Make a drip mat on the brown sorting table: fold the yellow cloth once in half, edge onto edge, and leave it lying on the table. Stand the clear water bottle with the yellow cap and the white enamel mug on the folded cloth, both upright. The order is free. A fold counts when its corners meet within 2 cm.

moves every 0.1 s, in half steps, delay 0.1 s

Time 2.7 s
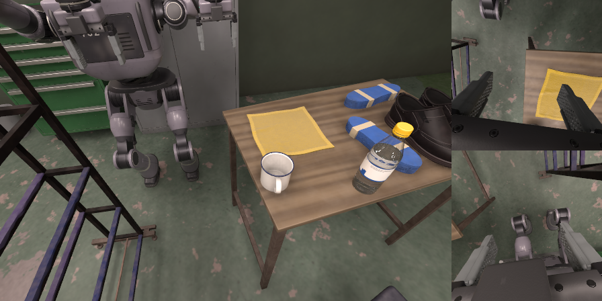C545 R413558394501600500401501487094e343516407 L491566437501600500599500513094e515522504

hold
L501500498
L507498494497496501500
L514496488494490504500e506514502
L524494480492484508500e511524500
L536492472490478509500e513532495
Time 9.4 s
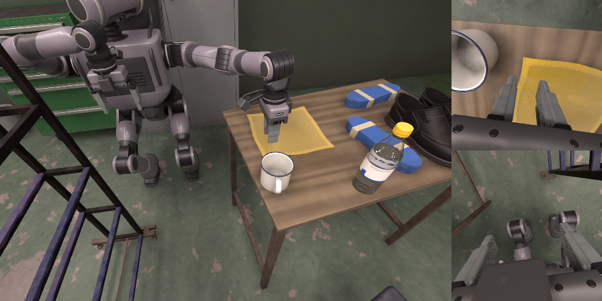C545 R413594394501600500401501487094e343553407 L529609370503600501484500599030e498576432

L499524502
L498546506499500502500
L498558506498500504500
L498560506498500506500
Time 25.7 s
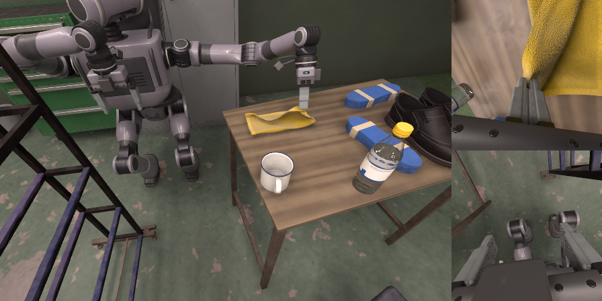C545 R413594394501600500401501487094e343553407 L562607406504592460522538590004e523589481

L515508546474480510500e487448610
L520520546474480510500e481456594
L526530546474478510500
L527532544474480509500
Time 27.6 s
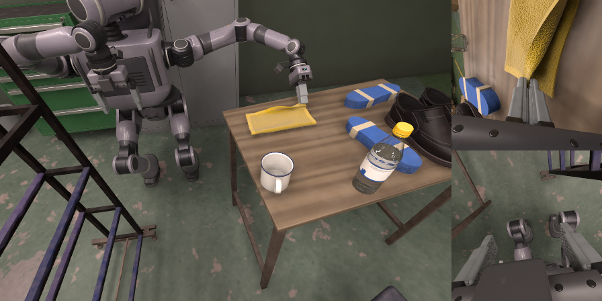C545 R413594394501600500401501487094e343553407 L571622430512570430489571569004e514578521

hold
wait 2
L500500500500500500534
hold
hold
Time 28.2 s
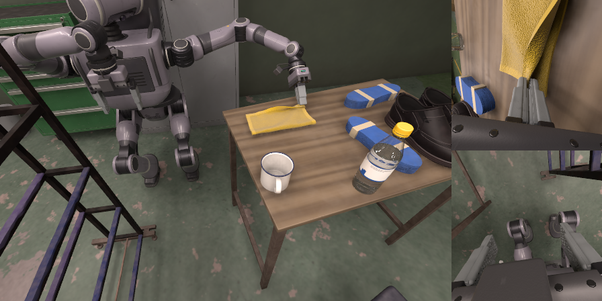C545 R413594394501600500401501487094e343553407 L571623431512570430489571569004e514578521

hold
hold
hold
L498490510
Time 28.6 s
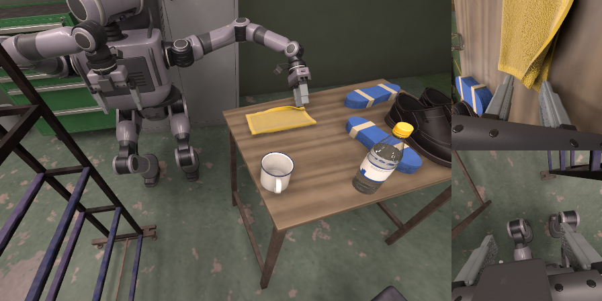C545 R413594394501600500401501487094e343553407 L571623431512570430489571569038e514578521

L496470529
L493458541
L492456543
L495468533
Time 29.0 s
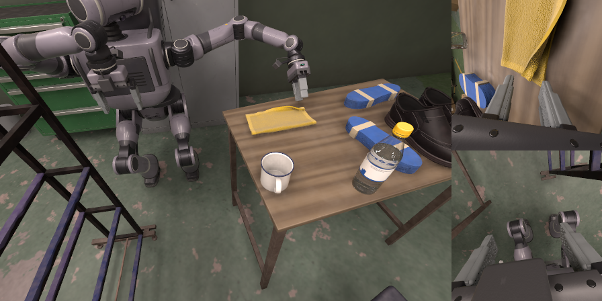C545 R413594394501600500401501487094e343553407 L570618436512570430489571569038e512576525

L498486514
hold
hold
hold
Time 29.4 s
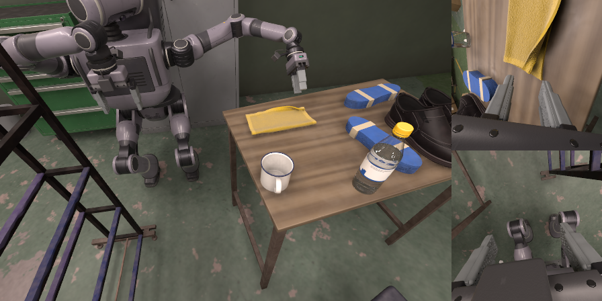C545 R413594394501600500401501487094e343553407 L569613441512570430489571569038e510575528

L496504485516500503469
L492508473532500507500
L490510467536500507500
L491510470535500504500
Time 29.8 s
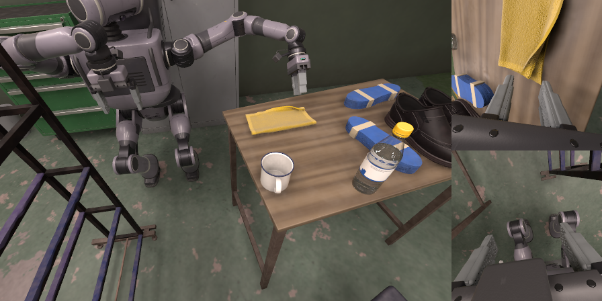C545 R413594394501600500401501487094e343553407 L568615436509583444487556582036e514571519

L489508469535500504500
L489508469535500504500
L491508470535502504500
L493506471535502504500
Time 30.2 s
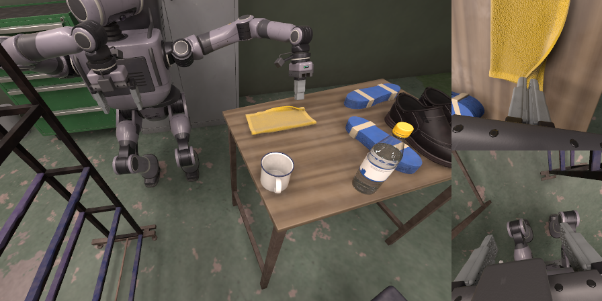C545 R413594394501600500401501487094e343553407 L566616429505595469486532594004e520574504

L494508473535500504500
L495510476533498505500e510604376
L492516477528498506500
L490518474525500502500
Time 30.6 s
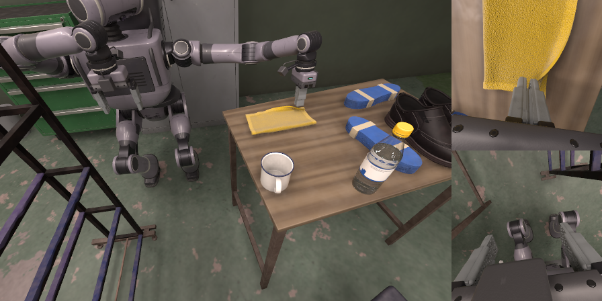C545 R413594394501600500401501487094e343553407 L564619424500600493484507598004e523593480

L495530481515500500500
L501532492
L501524498
L499516502
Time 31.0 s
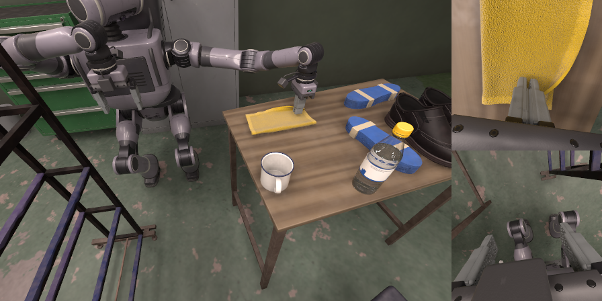C545 R413594394501600500401501487094e343553407 L563626422500600500484500599004e522596475

L499506513
L500500524
L501494527
L503494529
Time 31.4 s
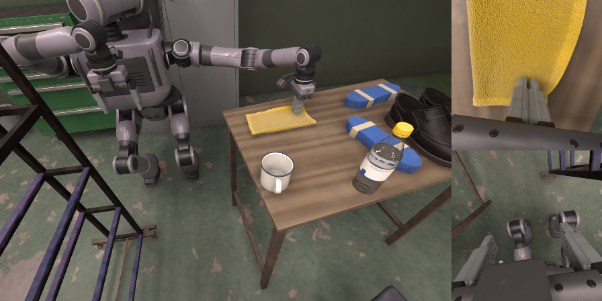C545 R413594394501600500401501487094e343553407 L563626425500600499484501599004e523595479

L504498530
L507502529
L510504526
L512504527
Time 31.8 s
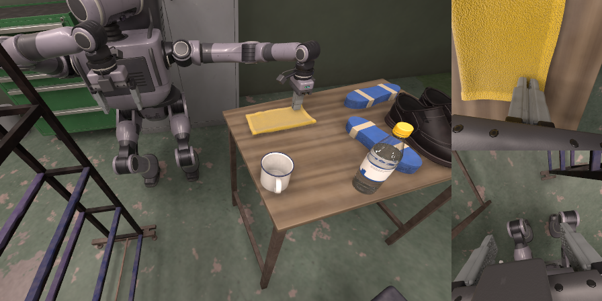C545 R413594394501600500401501487094e343553407 L565626432500600499484501599004e523589489

L510500528
L508494527
L507480525
L505466524
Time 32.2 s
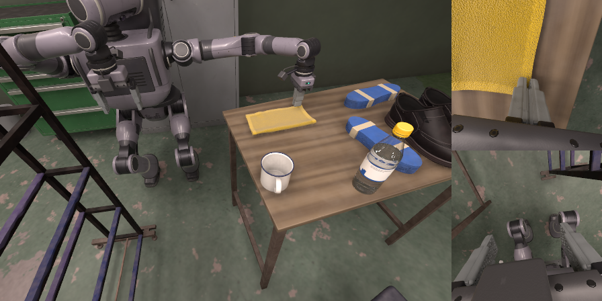C545 R413594394501600500401501487094e343553407 L567625437500600499484501599004e523585493

L505458524
L504460521
L502476512
L500492504
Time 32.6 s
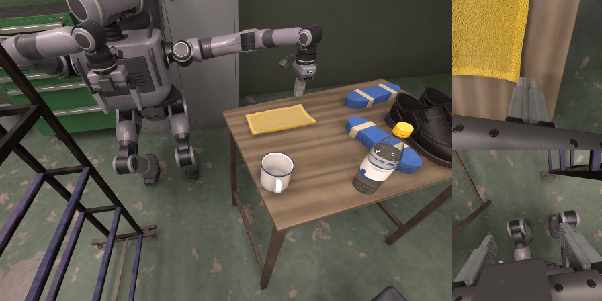C545 R413594394501600500401501487094e343553407 L568617442500600499484501599004e523581496

hold
L500500500
L500500496499500502540
L489496471492492509540
L474494445482480521540
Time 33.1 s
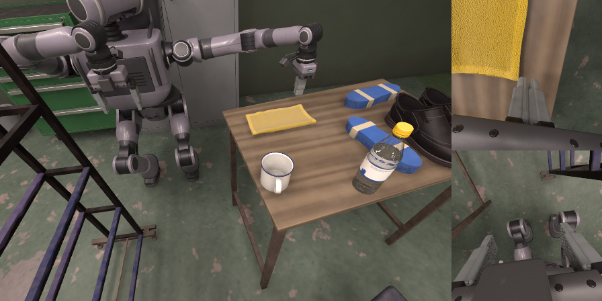C545 R413594394501600500401501487094e343553407 L567616441499600498483502599004e523584493

L465494426477474529540
L460490417472474534540e499530447
L459488414470474533540e499510467
L460486415470472533540
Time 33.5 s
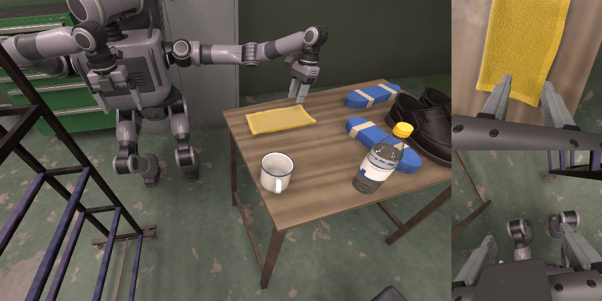C545 R413594394501600500401501487094e343553407 L559614425479595477463514592047e523592482

L461488413470470533532
L465486415470472533500
L463484414470472535500
L465484415472472534500
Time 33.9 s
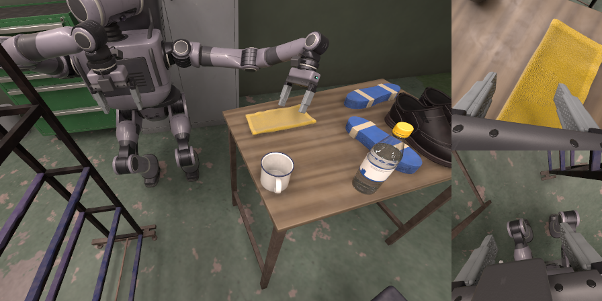C545 R413594394501600500401501487094e343553407 L551611405464579450439521577084e522598478

L466484418472472534500
L467484416470472533500e489546491
L469482417470472533500e485550489
L469482417470470533500e482554486
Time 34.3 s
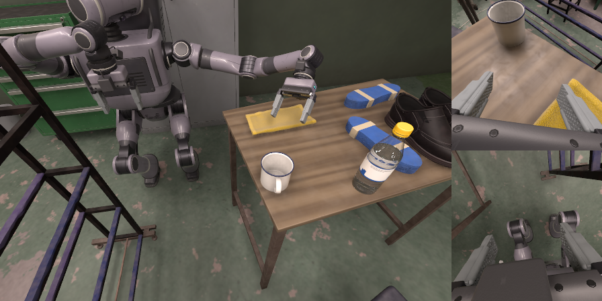C545 R413594394501600500401501487094e343553407 L543608386460556427420517557094e520607475

L470482417470470533500e479556484
L473484421471472531500
L476484431475476528500
L481488444479480524500
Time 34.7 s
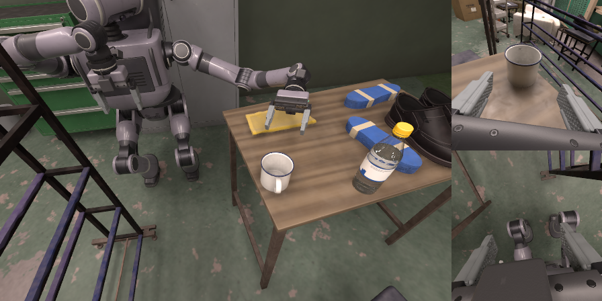C545 R413594394501600500401501487094e343553407 L538604370467532411408508538094e516616472

L490492467486488513500
hold
hold
hold
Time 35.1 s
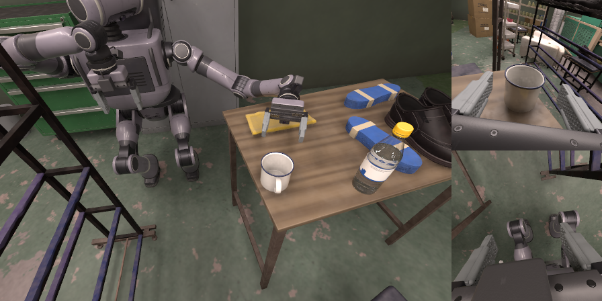C545 R413594394501600500401501487094e343553407 L535603362472518406404500528094e513621469

L498500499e513484516
Le523468527
Le524462530
Le523460527
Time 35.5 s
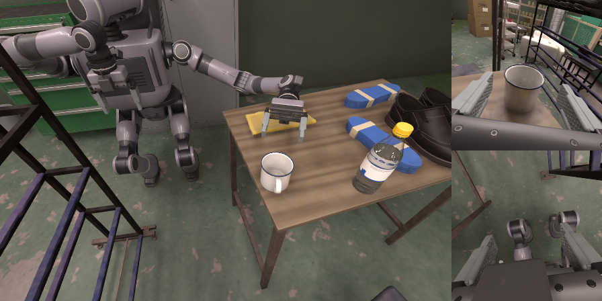C545 R413594394501600500401501487094e343553407 L535603362472519406404501528094e517616474

Le520458524
Le517458521
Le514460517
Le512464514
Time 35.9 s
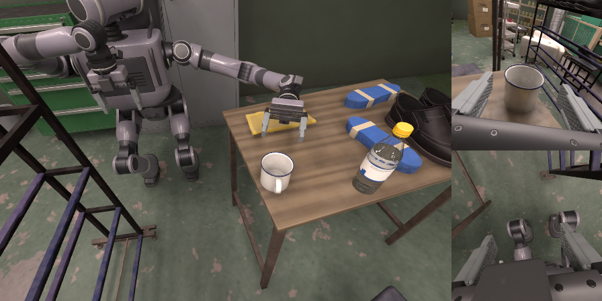C545 R413594394501600500401501487094e343553407 L535603362472519406404501528094e520607478

Le509468510
L500500500502500501500
hold
hold
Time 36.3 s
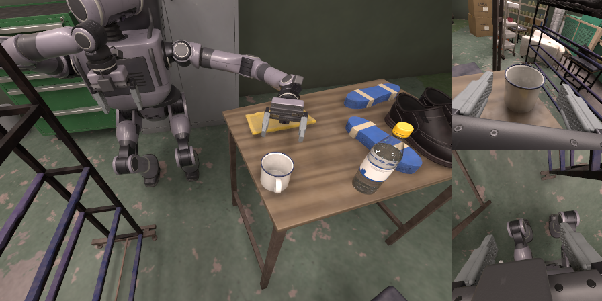C545 R413594394501600500401501487094e343553407 L535602362473519406404500528094e522602480

L495520487e498506490
L492538473
L490546463
L488546458
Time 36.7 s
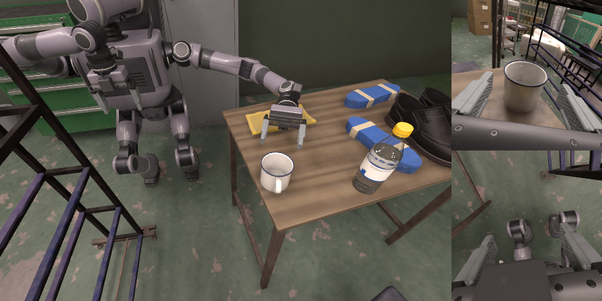C545 R413594394501600500401501487094e343553407 L533609357472519406404500528094e520606475

L487536455
L487524455
L489512465
L491506474
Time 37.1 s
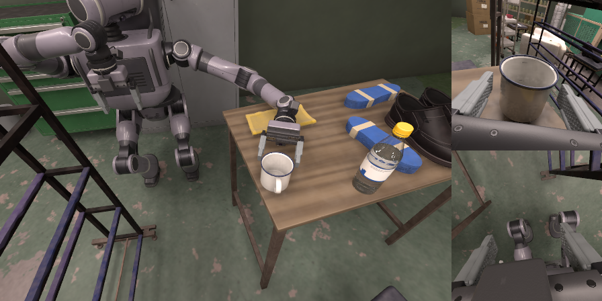C545 R413594394501600500401501487094e343553407 L531615348472519406404500529094e516611465

L497502488
hold
hold
L500500500499500502460
L500500500499500502460
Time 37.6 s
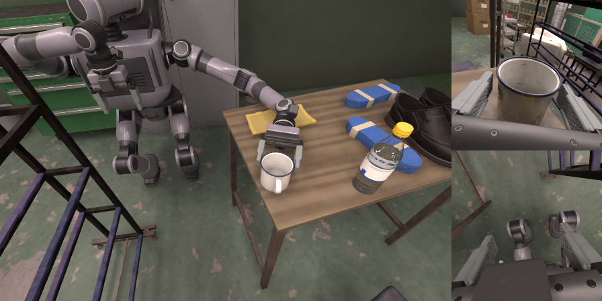C545 R413594394501600500401501487094e343553407 L530615346472519406404500528094e516611463

L500500500500500500460
hold
L500500500500500500460
L500500500500500500490
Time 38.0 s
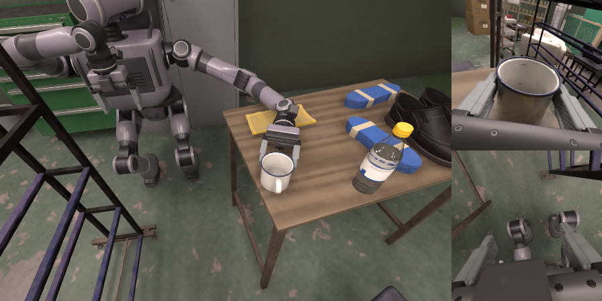C545 R413594394501600500401501487094e343553407 L530615346472519406404500528079e516611463

L503498497500498500490
L521490483497492501490
L539478465495484502500
L553470453490476502500
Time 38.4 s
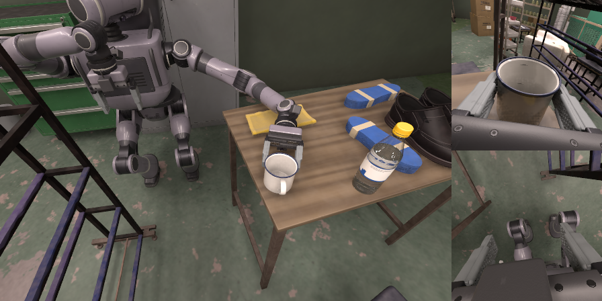C545 R413594394501600500401501487094e343553407 L533614343476518405403500524079e515611462

L561466450488472502500
L560468452488472502500
L558472456488470503500
L553476462487470501500
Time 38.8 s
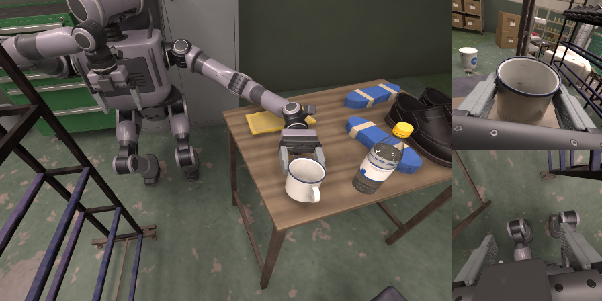C545 R413594394501600500401501487094e343553407 L548607332498508400400499501079e508607446

L549480467487470499500
L543482471487470499500
L537486475487470499500
L532490481490470498500
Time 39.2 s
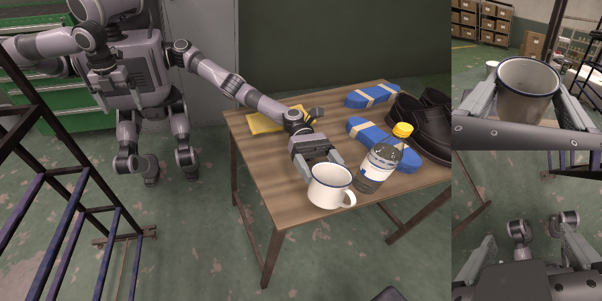C545 R413594394501600500401501487094e343553407 L557603325520499402402499480079e501603435

L526494485492470499500
L519498491494468498500
L514500493496468498500
L512504498500470500500
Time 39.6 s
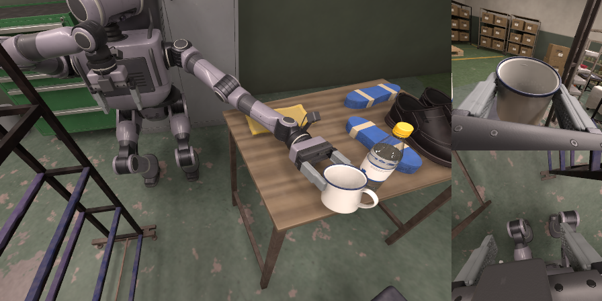C545 R413594394501600500401501487094e343553407 L562602323543494410410499457079e495602430

L508506501504470502500
L509512508506470502500
L507514509507472503500
L507518514510472507500
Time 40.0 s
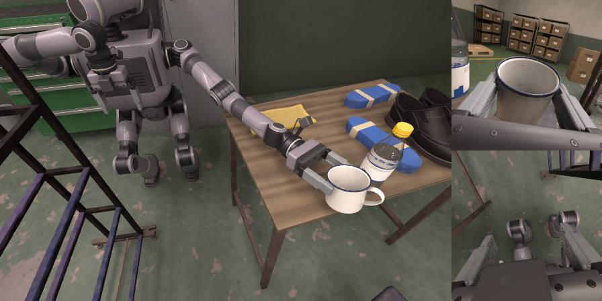C545 R413594394501600500401501487094e343553407 L564605324560498420420499439079e492605429

L506520516511472509500
L507526518512474512500
L507526518512476514500
L509528519512478514500
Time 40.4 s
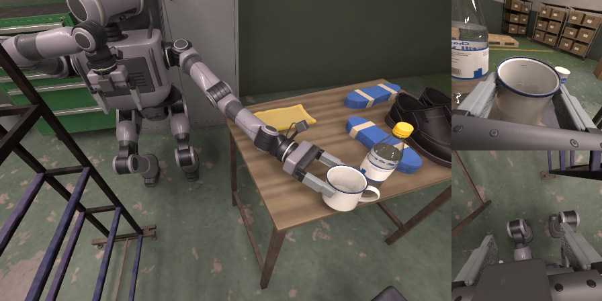C545 R413594394501600500401501487094e343553407 L565610327575510435435500424079e489605426

L507524518510482513500
L503514512506490507500
L500504504501496503500
hold
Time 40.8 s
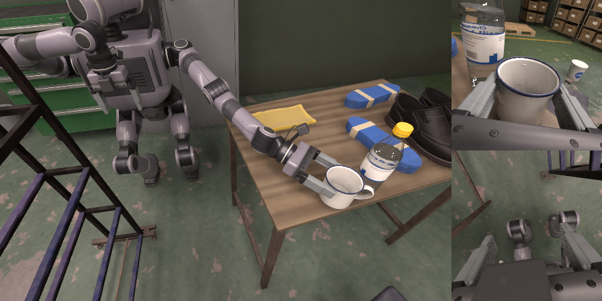C545 R413594394501600500401501487094e343553407 L566614330581519445443500418079e487601424

hold
L508500506
L518500514500496500500
L522500520
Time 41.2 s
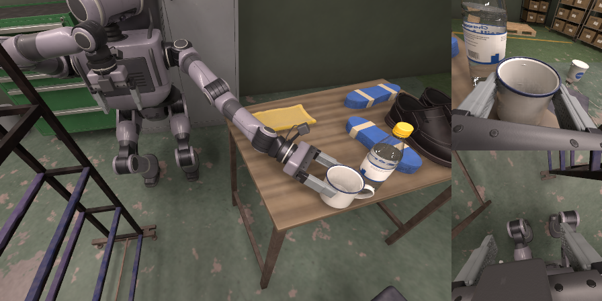C545 R413594394501600500401501487094e343553407 L568614331581520445444500417079e487601424

L521498522499494497500
L517500527498484499500
L511498529500476500500
L512498532500476500500
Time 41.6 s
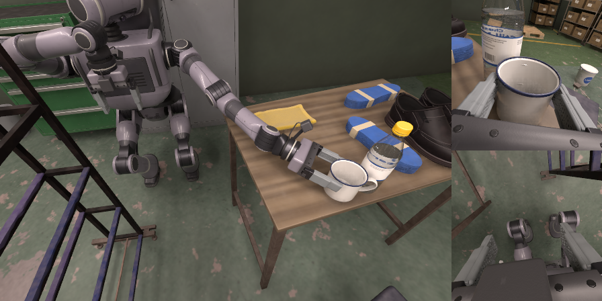C545 R413594394501600500401501487094e343553407 L572614337587519454454500411079e488601425

L516498533500480500500
L516500533501482498500
L515500531501484498500
L514500532500484500500
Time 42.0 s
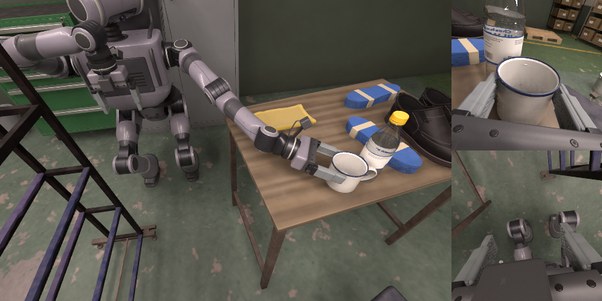C545 R413594394501600500401501487094e343553407 L575614343592519465465500406079e488601425

L514498532500484500500
L512500533500482500500
L509498530500484500500
L510498533500484500500
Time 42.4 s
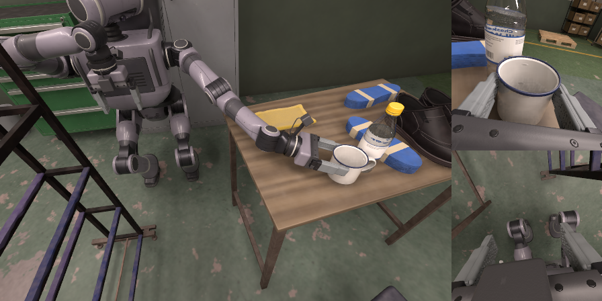C545 R413594394501600500401501487094e343553407 L578614350595519477476500403078e488601425

L510500533500482500500
L508500532500484500500
L505498528500486500500
L505502524500488500500
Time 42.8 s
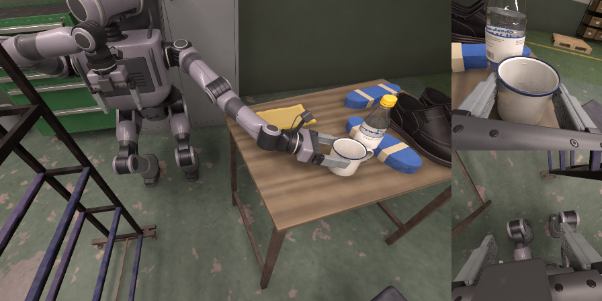C545 R413594394501600500401501487094e343553407 L580614358598519489489499401078e489601425

L503498519500490500500
L502498512
hold
hold
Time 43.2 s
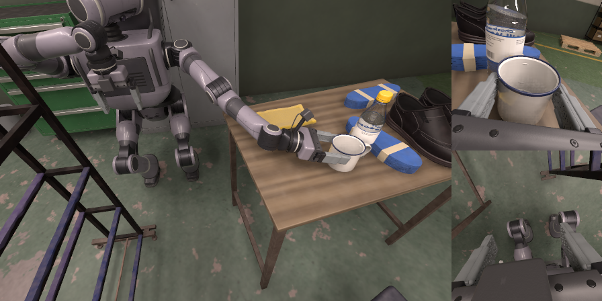C545 R413594394501600500401501487094e343553407 L580614360598519493493499400078e489600425

hold
L502484486501510494500
L505468469499520487500
L506464461497524486500
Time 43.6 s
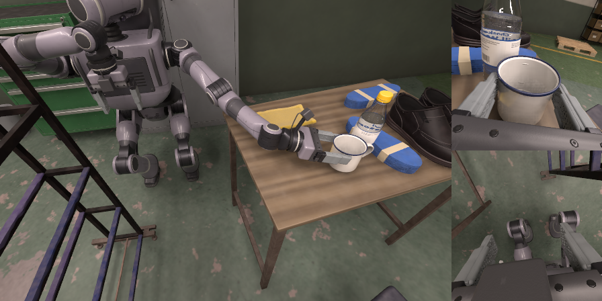C545 R413594394501600500401501487094e343553407 L581612358598516488488500401078e489602426

L503464458496526485500
L502466455496528485500
L500468454497530488500
L497468457497530488500
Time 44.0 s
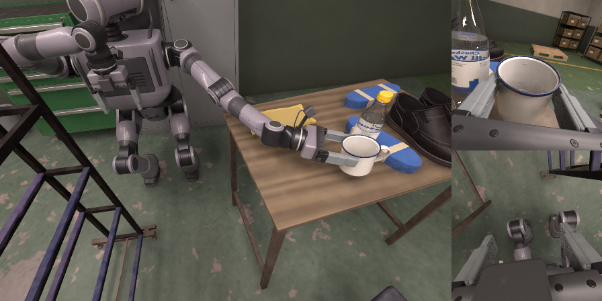C545 R413594394501600500401501487094e343553407 L581604347594504465465500406078e491602427

L495472461495528487500
L495474461494528489500
L494476465493528491500
L491480470495528491500
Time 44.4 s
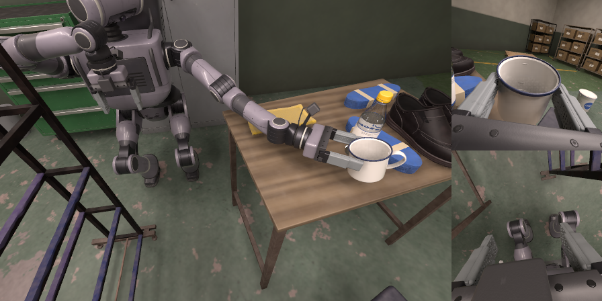C545 R413594394501600500401501487094e343553407 L580598338584495446446500416078e493598428

L491482476495528491500
L489484480494530493500
L488488488496530494500
L487492499495530496500
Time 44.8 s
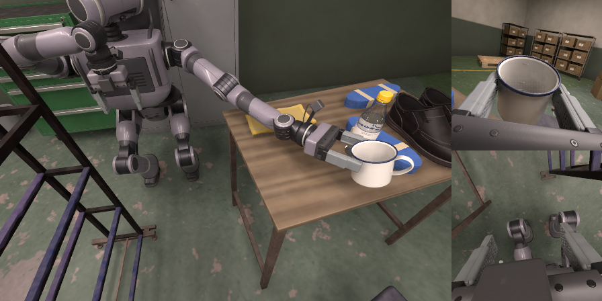C545 R413594394501600500401501487094e343553407 L578595334569489429428501430078e497601432

L491490511495528496500
L492482523495524496500e546524559
L487496525499520497500e553510569
L487512525502518501500e543506562
